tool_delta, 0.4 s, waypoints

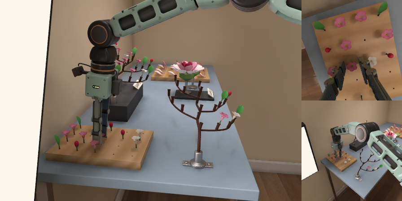R -142 343 734, -10 100 3, 17 -1 99, 35. Base. Camera 401, 0 31 95, 100 -1 0

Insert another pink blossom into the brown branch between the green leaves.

R500500500500500500488 B500500500
